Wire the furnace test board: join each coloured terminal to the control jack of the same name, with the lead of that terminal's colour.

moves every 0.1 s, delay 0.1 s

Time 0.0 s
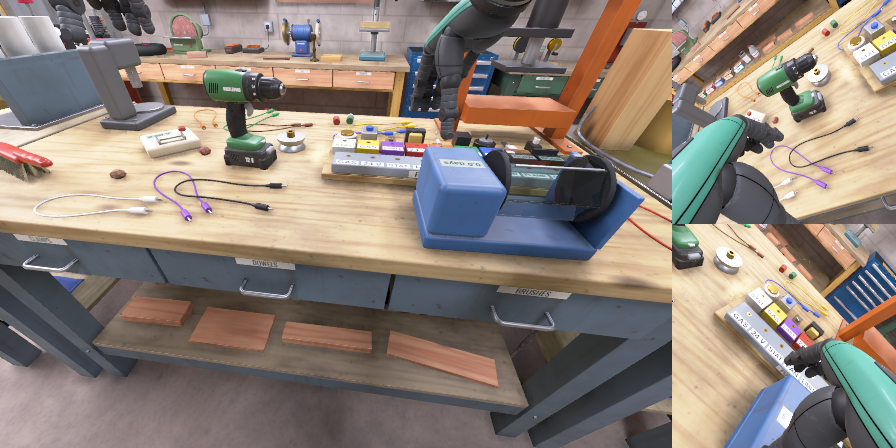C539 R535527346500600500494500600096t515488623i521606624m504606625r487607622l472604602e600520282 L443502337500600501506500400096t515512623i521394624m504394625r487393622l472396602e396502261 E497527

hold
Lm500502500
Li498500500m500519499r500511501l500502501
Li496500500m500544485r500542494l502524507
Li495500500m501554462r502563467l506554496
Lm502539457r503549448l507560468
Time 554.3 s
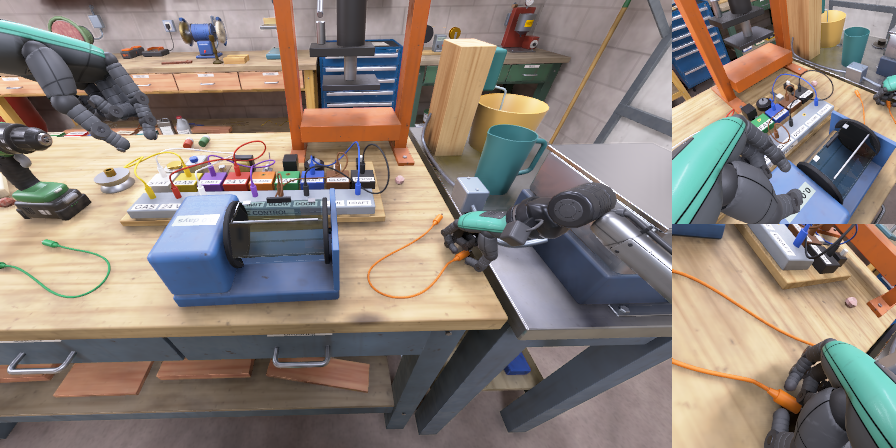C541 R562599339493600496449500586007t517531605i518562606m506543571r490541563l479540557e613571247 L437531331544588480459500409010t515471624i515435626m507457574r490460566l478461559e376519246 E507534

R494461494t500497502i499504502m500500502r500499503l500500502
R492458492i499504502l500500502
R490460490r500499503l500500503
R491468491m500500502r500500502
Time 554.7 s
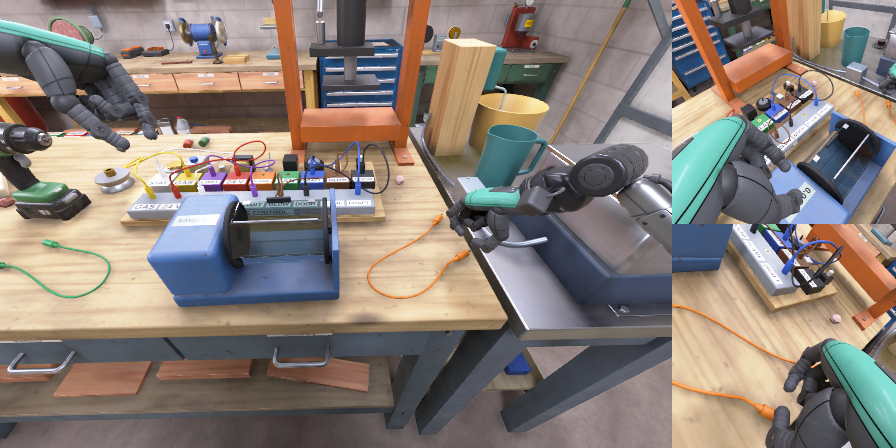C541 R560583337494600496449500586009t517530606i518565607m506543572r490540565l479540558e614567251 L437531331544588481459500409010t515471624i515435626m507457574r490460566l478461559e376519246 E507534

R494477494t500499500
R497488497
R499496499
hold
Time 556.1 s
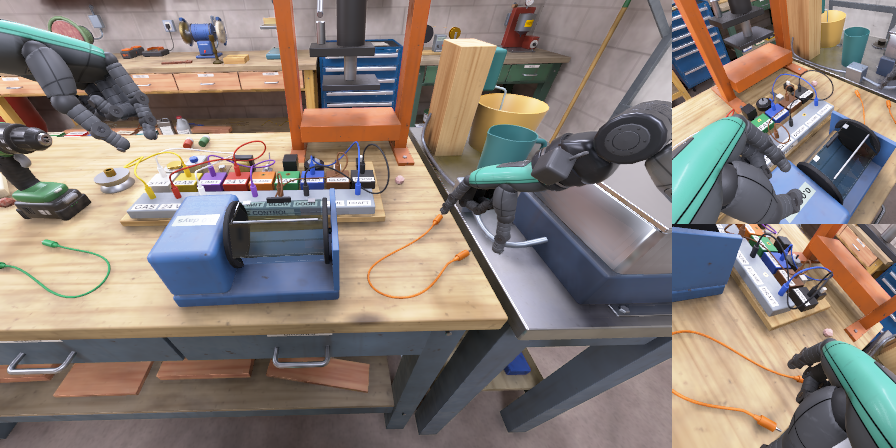C541 R558575334493600496449500586069t516490623i515605624m506543574r491540566l479539559e614565253 L437531331544588481459500409010t515471624i515435626m507457574r490460566l478461559e376519246 E507534

Rt499498500
hold
hold
R505489497499502503500t500504501i500496501
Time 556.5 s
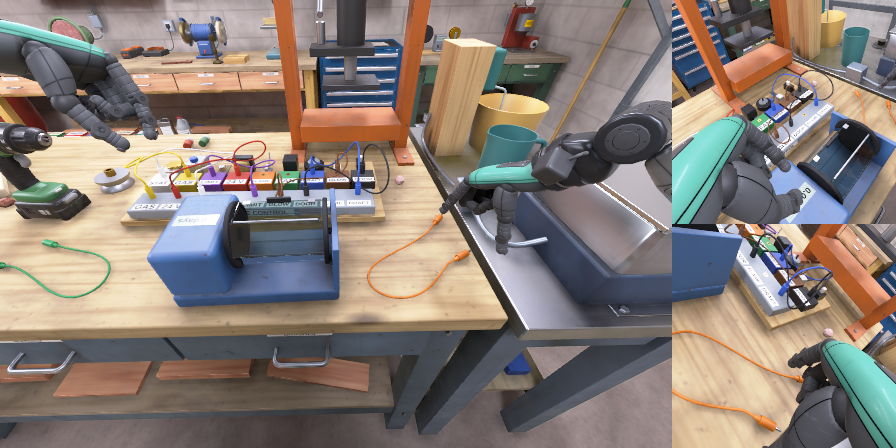C541 R558575334493600496449500586071t515488623i515606624m506543574r491540566l479539559e614565253 L437531331544588481459500409010t515471624i515435626m507457574r490460566l478461559e376519246 E507534

R511477493498504505500t500510501i500490501
R518466488496507507500t500514501i500488501e511485493
R524461484495509509500t500513500i500487500
R528458481495509510500t500512500i500487500
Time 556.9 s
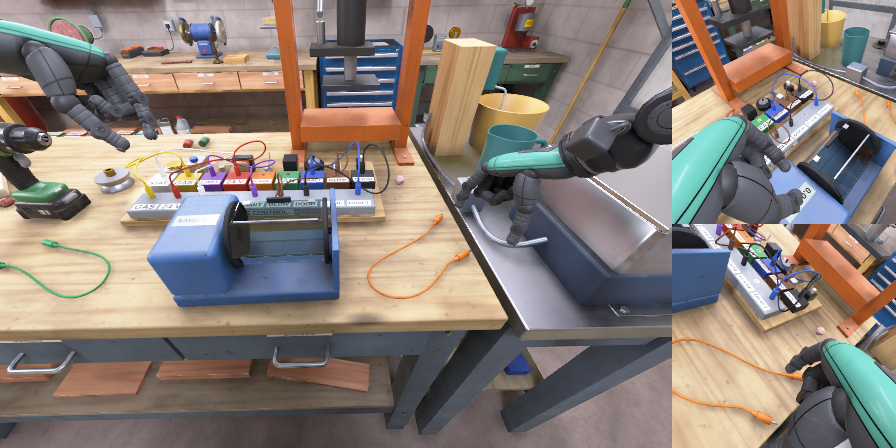C541 R563564331485599493456500590053t515500624i515593625m506543574r491540566l479539559e618560249 L437531331544588480459500409010t515471624i515435626m507457574r490460566l478461559e376519246 E507534

R530458480495509511500t500512500i500487500
R531459479496509511500t500513500i500487500
R531460479496509511500t500511500i500488500
R530461479496509511500t500509500i500488500
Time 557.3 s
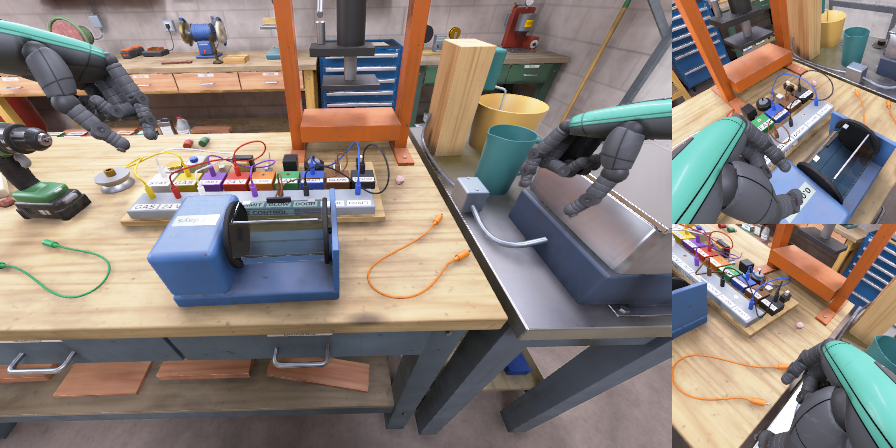C541 R575546322468594490469499595029t515516624i515576625m506543574r491540566l479539559e623554242 L437531331544588480459500409010t515471624i515435626m507457574r490460566l478461559e376519246 E507534

R529464480497509510500t500509500i500493500
R523471484498507508500t500509500i500495500
R516480489498504505500t500501500
R508490494499502503500t501504499i501492499m500500498r500500498l500500499
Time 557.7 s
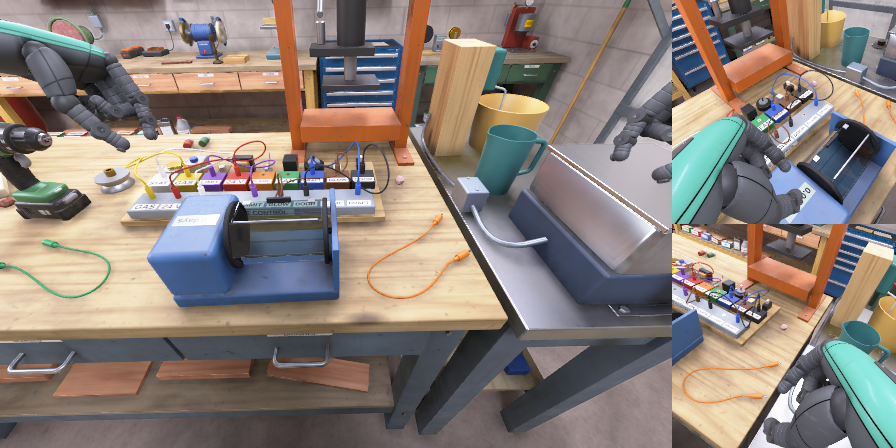C541 R586532314454589492480499598014t515526625i515567625m506543574r491540566l479539559e626549237 L437531331544588481459500409010t515471624i515435626m507457574r490460566l478461559e376519246 E507534

Rt500500499i499500500m500501500r499500500l500499500
R500499500t500505499i500497499r499500500
Rt499500500i499502500m500500501r500500501l500500501
R500500500t500501500i500498500
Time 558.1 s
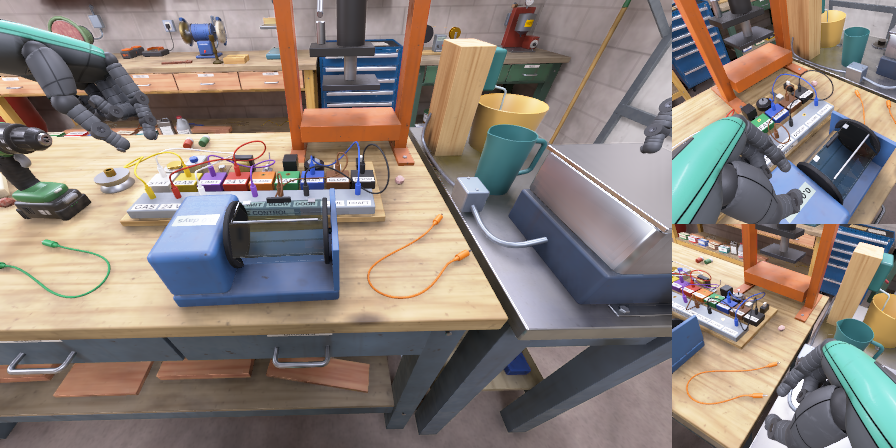C541 R587530313453588492482500598010t515529624i515563625m506544574r490540566l479539559e626549236 L437531331544588480459500409010t515471624i515435626m507457574r490460566l478461559e376519246 E507534

Rt501504499i501495499m500500499r500501498l500501498
Rt501509498i502490497m500500497r500500497l501500497 Le499506502
Rt500499501i500503501m500500501r500500501l500500501 Le499511506
Rr500500502l500500501 Le499512506
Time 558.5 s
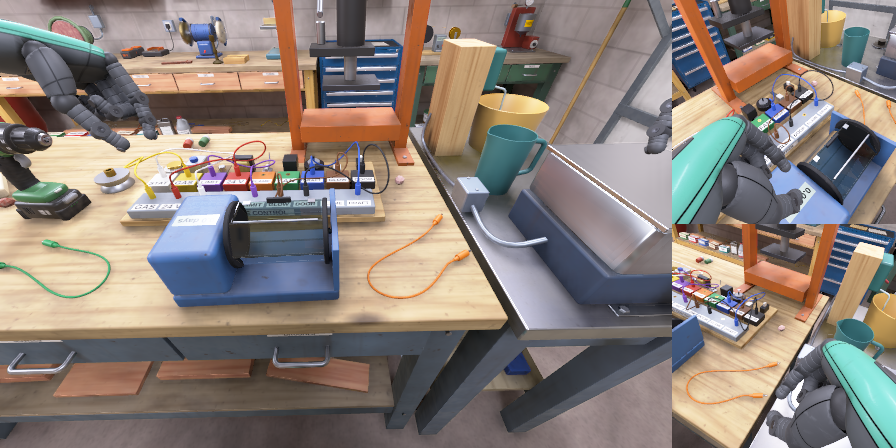C541 R587530313453588492482500598001t516534623i517557623m506544572r490540564l479539558e626549236 L437531331544588481459500409010t515471624i515435626m507457574r490460566l478461559e375522247 E507534

Ri498507502l500500502 L500500500e500509506
Le500506504
Le500505504
hold
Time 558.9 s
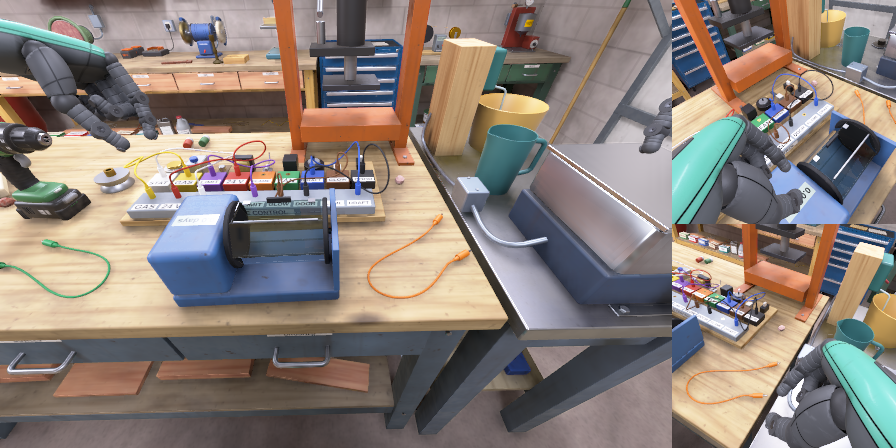C541 R587530313453588492482500598010t515529624i515564626m506544575r490540566l479539560e626549236 L437531331544588480460500409010t515471624i515435626m507457574r490460566l478461559e375525249 E507534

Le499505503
L501499500
hold
Re500500499 Le500504502
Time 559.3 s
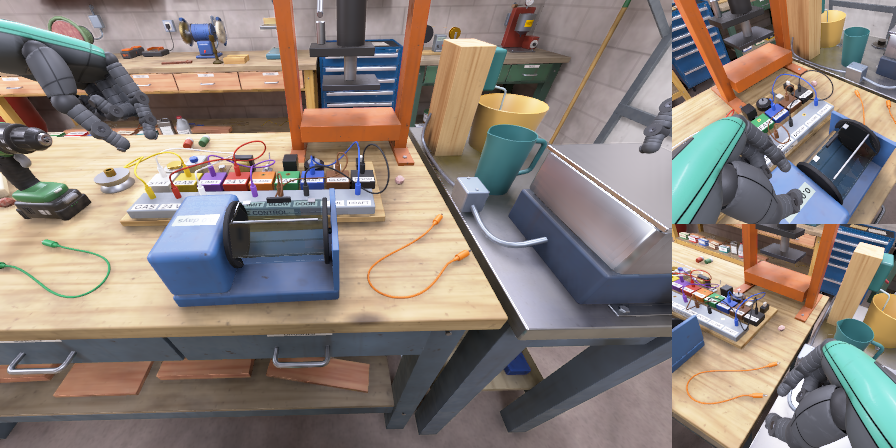C541 R587530313453588492482500598010t515529624i515564626m506544575r490540566l479539560e626549236 L437531331544588480460500408010t515471624i515435626m507457574r490460566l478461559e375526249 E507534

hold
hold
hold
hold
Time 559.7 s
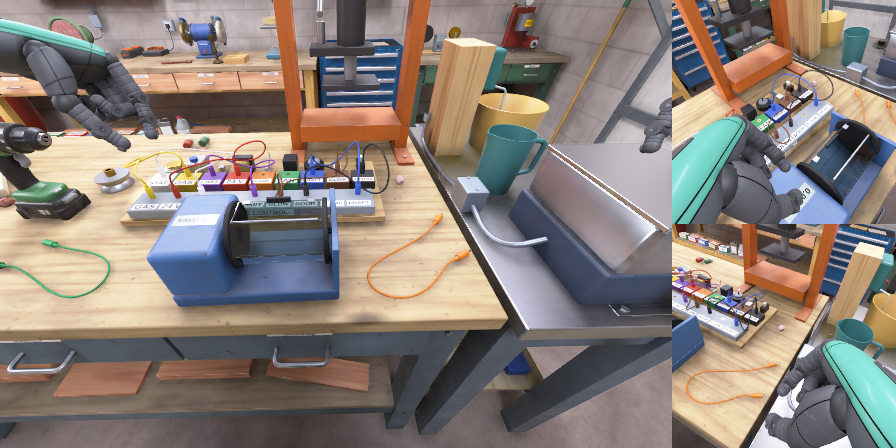C541 R587530313453588492482500598010t515529624i515564626m506544575r490540566l479539560e626549236 L437531331544588481460500408010t515471624i515435626m507457574r490460566l478461559e375527250 E507534

hold
L500500500
hold
L499500501500499500500
L498501501500497499500
L498501501500496499500
L498501501500496499500
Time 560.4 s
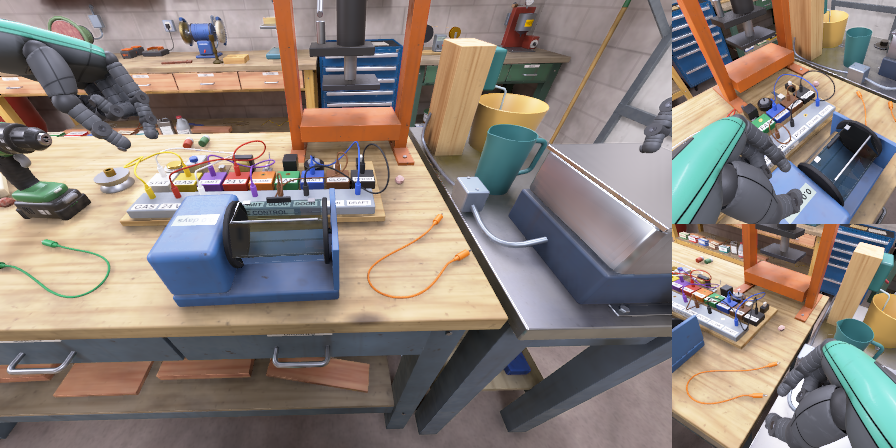C541 R587530313453588492482500598010t515529624i515564626m506544575r490540566l479539560e626549236 L437531331545587482462500407010t515471624i515435626m507457574r490460566l478461559e375528249 E507534

L498501502499495498500
L497502502499495498500
L497502503499494498500
L499502503499494497500
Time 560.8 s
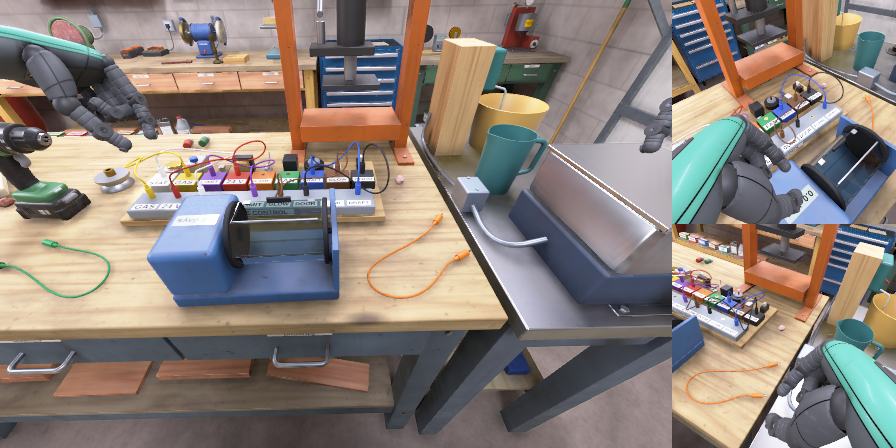C541 R587530313453588492482500598010t515529624i515564626m506544575r490540566l479539560e626549236 L436532332549586484469500405010t515471624i515435626m507457574r490460566l478461559e375530248 E507534

L500503503500494497500
L501503504500494497500
L503502504499493496500e499505498
L505502505499493496500e499505498
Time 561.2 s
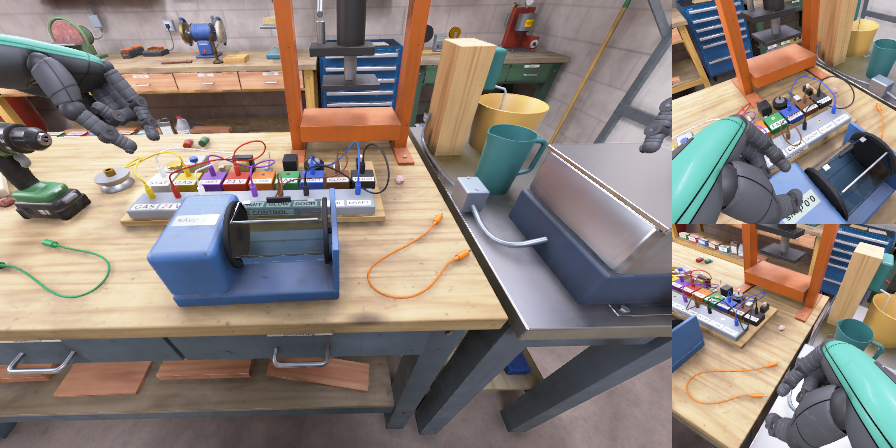C541 R587530313453588492482500598010t515529624i515564626m506544575r490540566l479539560e626549236 L436533334554583488478500402010t515471624i515435626m507457574r490460566l478461559e374532247 E507534

L507502505499494495500e499504499
L509501505499495495500e499502499
L511501505500495495500e500500500
L514501505500496495500e500498501
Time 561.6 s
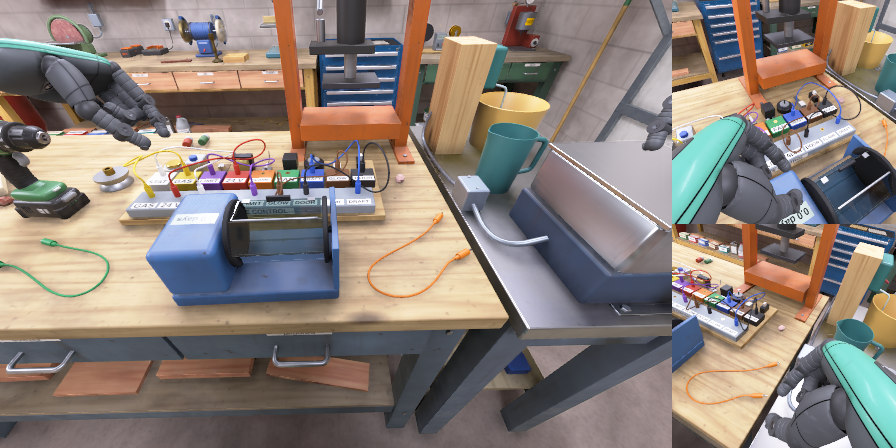C541 R587529313453588492482500598010t515529624i515564626m506544575r490540566l479539560e626548236 L440533336561579492487500401010t515471624i515435626m507457574r490460566l478461559e374532247 E507534

L518500505500496495500e501495503
L521499505500497495500e501493504
L523497504500498495500e502490505
L524496503500498495500
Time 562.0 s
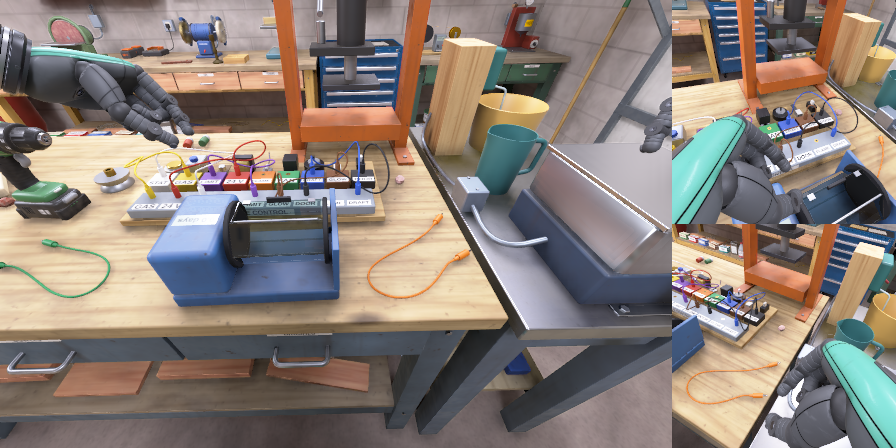C541 R587530313453588492482500598010t515529624i515564626m506544575r490540566l479539560e626549236 L447533339566575495491501400010t515471624i515435626m507457574r490460566l478461559e375531248 E507534

L526495502501499496500
L528495501501499497500
L529494500501500497500e506477506
L530494499501500497500
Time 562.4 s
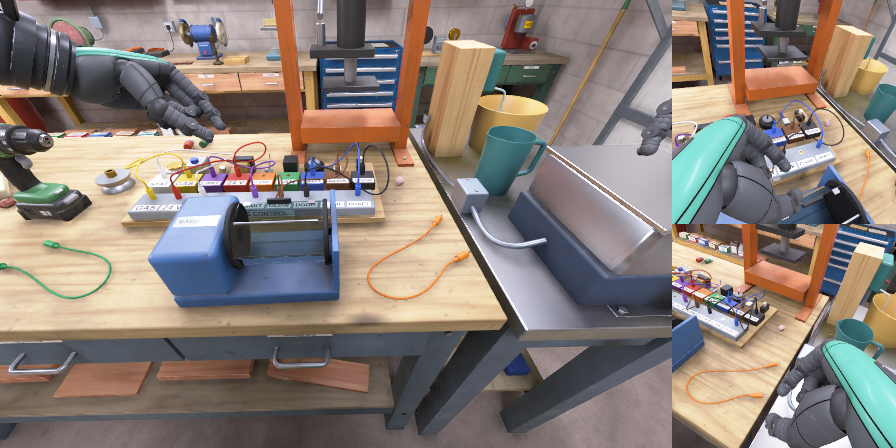C541 R587531313453588492482500598010t515529624i515564626m506544575r490540566l479539560e626549236 L460531340571571497493503400010t515471624i515435626m507457574r490460566l478461559e377523252 E507534

L529492498502500498500
L529494497
L527494496502500500500
L525494495502500500500
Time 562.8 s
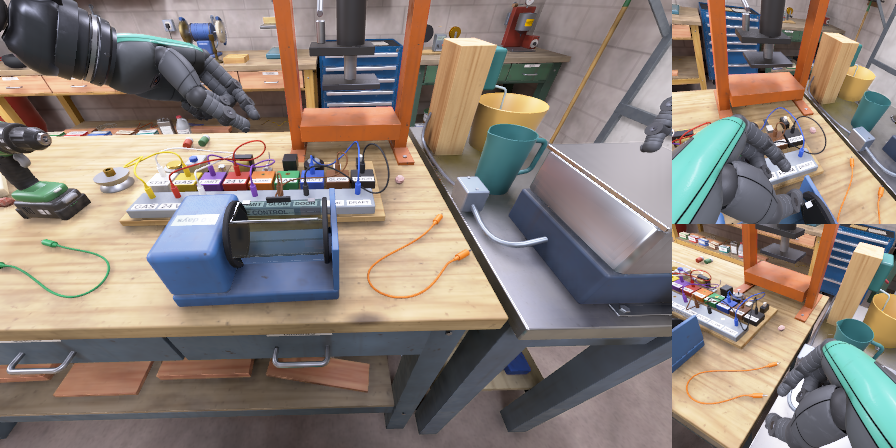C541 R587530313453588492482500598010t515529624i515564626m506544575r490540566l479539560e626549236 L473528339572569498492505400010t515471624i515435626m507457574r490460566l478461559e380512255 E507534

L524495494502501500500
L522496495502501501500
L520497495502500501500
L517497495502500501500
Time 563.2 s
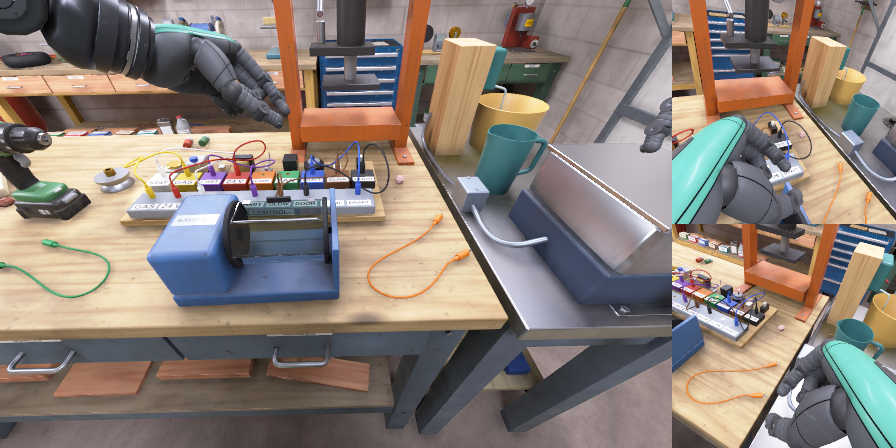C541 R587530313453588492482500598010t515529624i515564626m506544575r490540566l479539560e626549236 L483525337571570500491508401010t515471624i515435626m507457574r490460566l478461559e384505257 E507534

L515498495503500501500
L513498495502500501500
L511499496502500501500
L509499497502500501500
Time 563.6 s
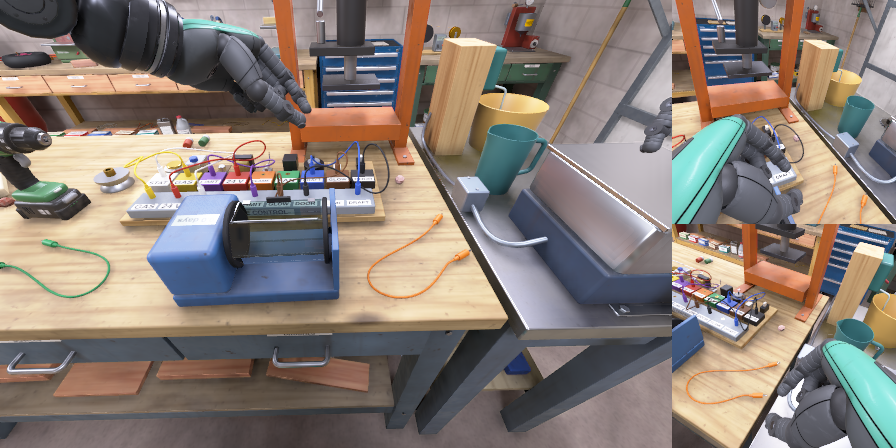C541 R587530313453588492482500598010t515529624i515564626m506544575r490540566l479539560e626549236 L489525335570571501491511401010t515471624i515435626m507457574r490460566l478461559e386501258 E507534

L507499497502499501500
L505499498501499501500
L504499498
L503500499501500501500
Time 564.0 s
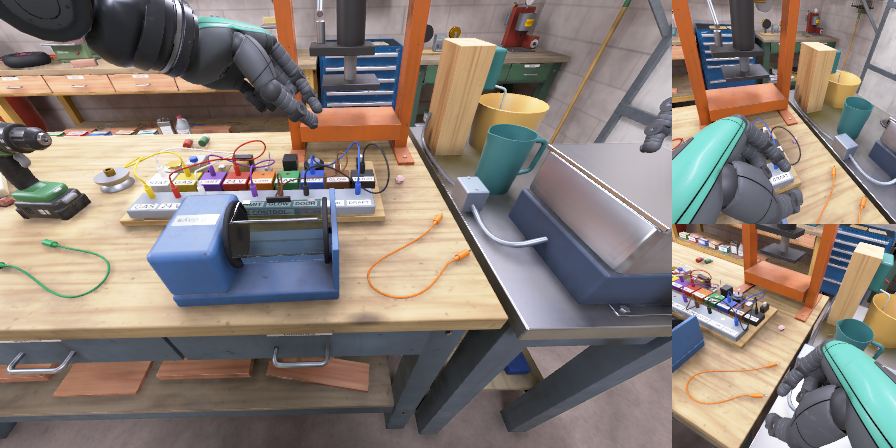C541 R587530313453588492482500598010t515529624i515564626m506544575r490540566l479539560e626549236 L493524334569572504492513401010t515471624i515435626m507457574r490460566l478461559e389497258 E507534

L502500499
hold
hold
hold
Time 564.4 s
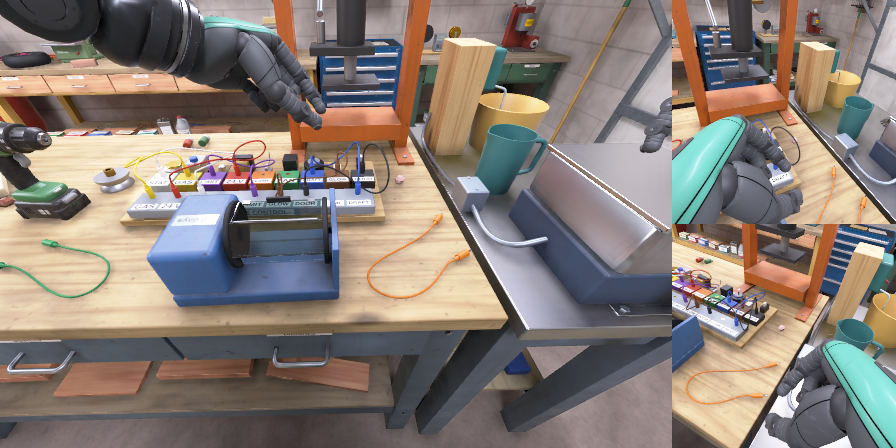C541 R587530313453588492482500598010t515529624i515564626m506544575r490540566l479539560e626549236 L493524334569573504492514401010t515471624i515435626m507457574r490460566l478461559e389496258 E507534

hold
hold
L501501499
L502502499
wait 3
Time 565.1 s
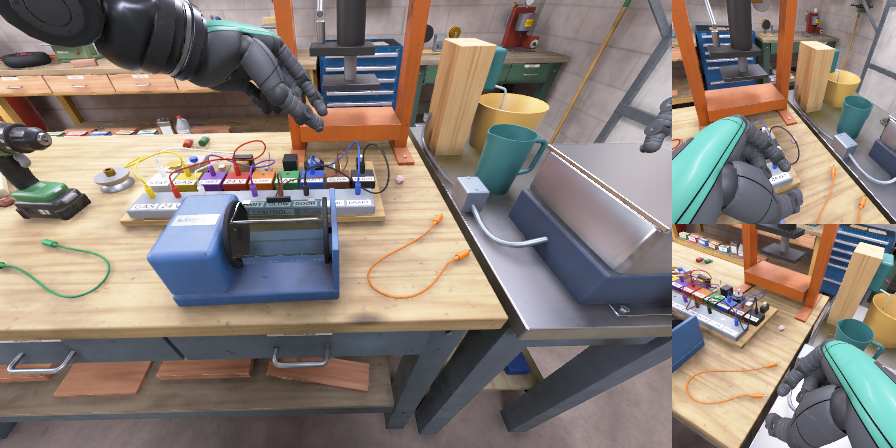C541 R587530313453588492482500598010t515529624i515564626m506544575r490540566l479539560e626549236 L494525334569573504492514401010t515471624i515435626m507457574r490460566l478461559e389496258 E507534

L490500496501504500500
L478501492502509500500
L464501488503513499500
L455501486504516497500
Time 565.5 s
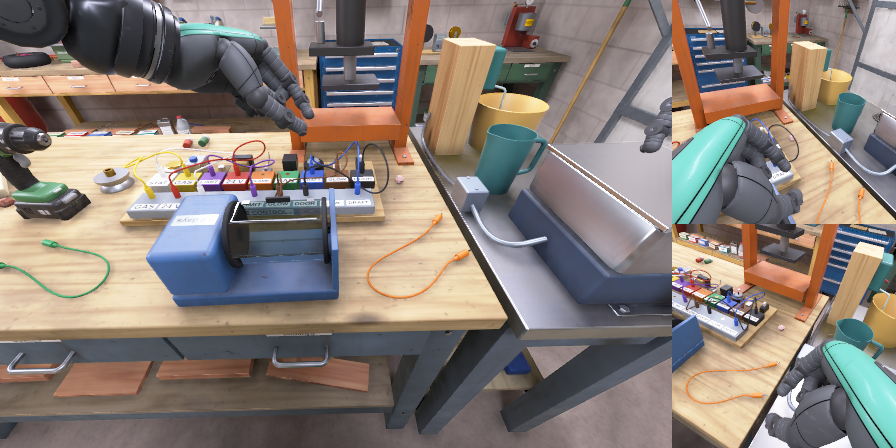C541 R587530313453588492482500598010t515529624i515564626m506544575r490540566l479539560e626549236 L485526331569573499481517403010t515471624i515435626m507457574r490460566l478461559e381509255 E507534

L451503485506516494500
L451504485508514490500
L459504487510509487500
L468505491510504485500
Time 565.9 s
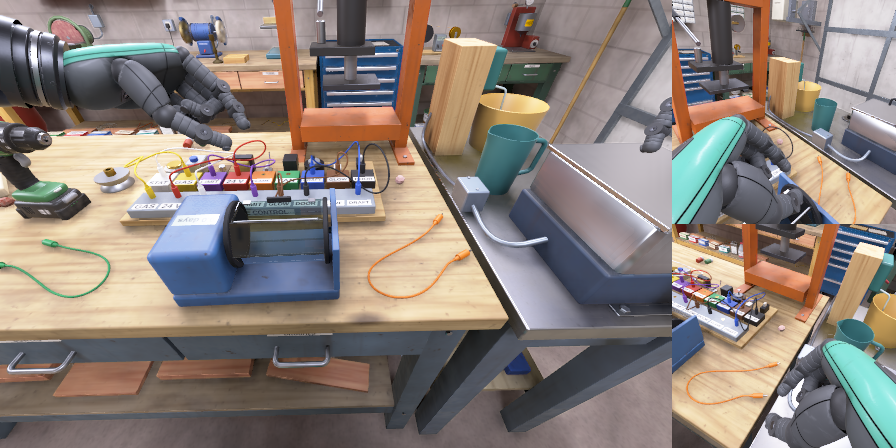C541 R587530313453588492482500598010t515529624i515564626m506544575r490540566l479539560e626549236 L465527324577563494467531411010t515471624i515435626m507457574r490460566l478461559e374541244 E507534

L475505493510501485500
R500500500 L479505495509500486500e511549478
L484504496508500489500e511535483
L489503498506500492500
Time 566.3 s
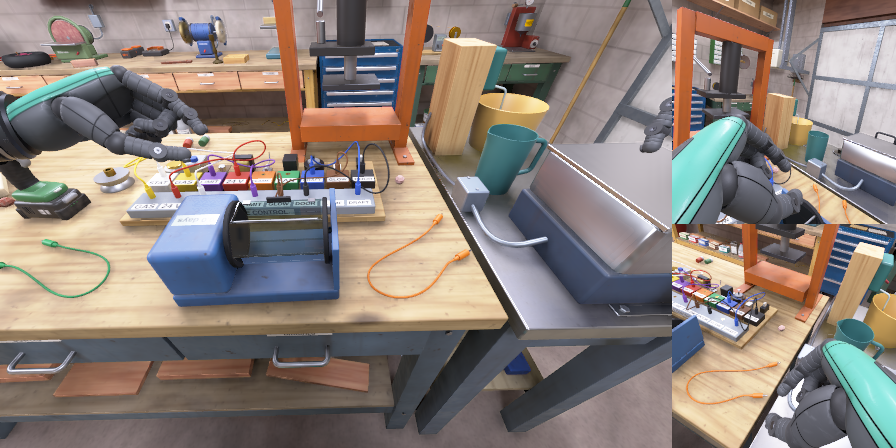C541 R587530313453588492482500598010t515529624i515564626m506544575r490540566l479539560e626549236 L457529322588548501474548416010t515471624i515435626m507457574r490460566l478461559e377559237 E507534

L495501499503500495500
hold
hold
hold
hold
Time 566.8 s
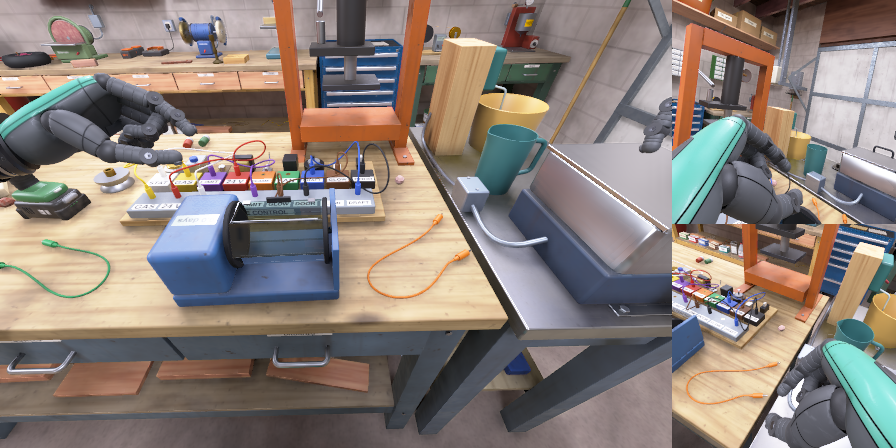C541 R587530313453588492482500598010t515529624i515564626m506544575r490540566l479539560e626549236 L455530322590543502477553418010t515471624i515435626m507457574r490460566l478461559e380566234 E507534

L499499500
L498498501
L497498501
hold
L499499500
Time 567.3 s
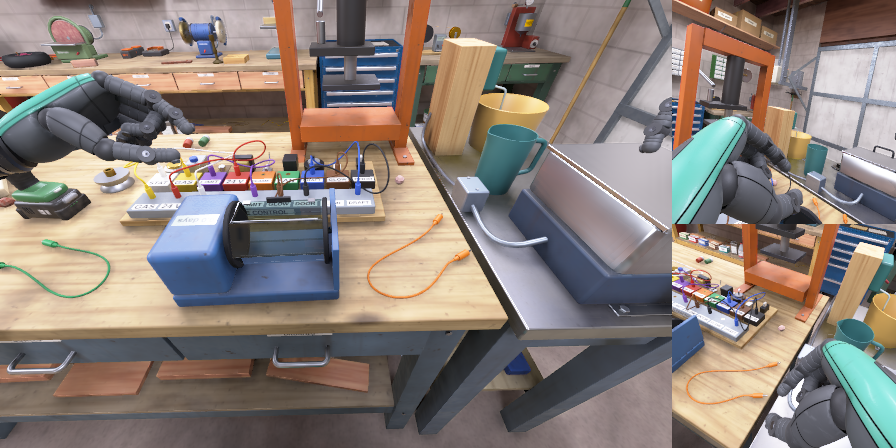C541 R587530313453588492482500598010t515529624i515564626m506544575r490540566l479539560e626549236 L454529322590543502477552418010t515471624i515435626m507457574r490460566l478461559e380566234 E507534

hold
hold
L506503502496503499500
L512507505493506498500
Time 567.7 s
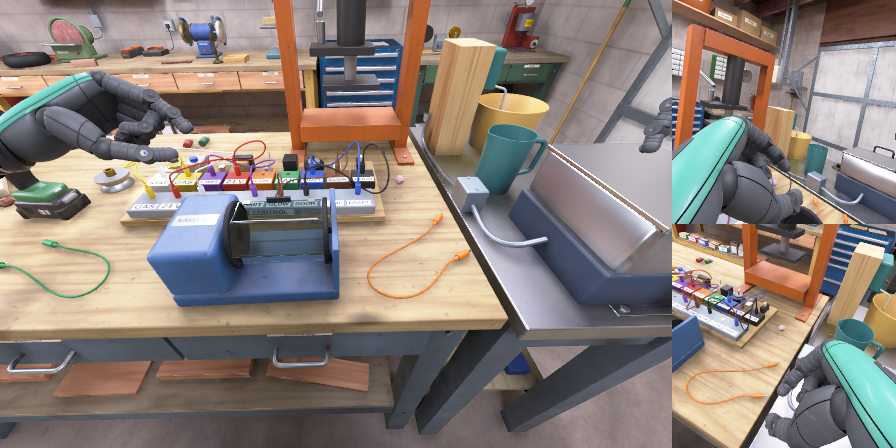C541 R587530313453588492482500598010t515529624i515564626m506544575r490540566l479539560e626549236 L455530323590543500476551417010t515471624i515435626m507457574r490460566l478461559e379565236 E507534

L518511509490508497500
L522514512487510496500
L524516513485511496500e497482527
L524516513485510496500e503493530
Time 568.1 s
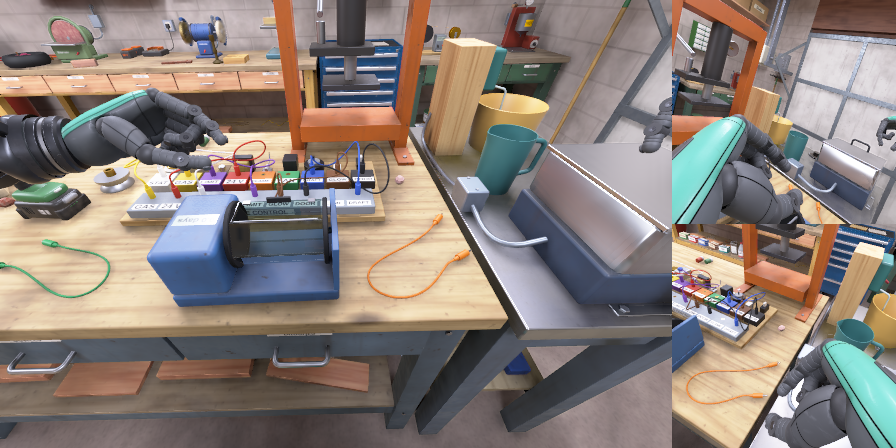C541 R587530313453588492482500598010t515529624i515564626m506544575r490540566l479539560e626549236 L464535326591536479466537414010t515471624i515435626m507457574r490460566l478461559e378557245 E507534

L525516513485510496500e510506533
L527517513484509496500e515514534
L532518514483508497500
L538519516483505499500
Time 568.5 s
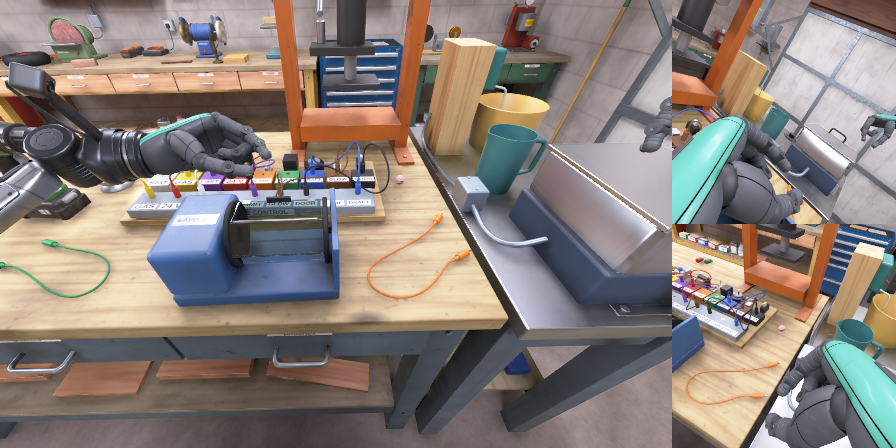C541 R587530313453588492482500598010t515529624i515564626m506544575r490540566l479539560e626549236 L477542331588523459455518413010t515471624i515435626m507457574r490460566l478461559e384562259 E507534

L545518516486500501500
L549516516489495503500
L549512515493489505500
L547508514497485508500
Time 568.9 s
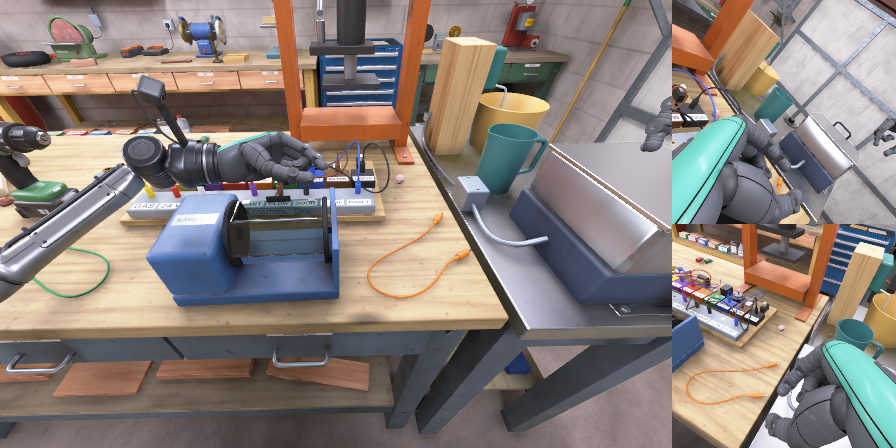C541 R587530313453588492482500598010t515529624i515564626m506544575r490540566l479539560e626549236 L495549337589518458457502410010t515471624i515435626m507457574r490460566l478461559e391565269 E507534

L541503511500483509500
L535500509502483508500
L531499507502484508500
L531499506502484508500
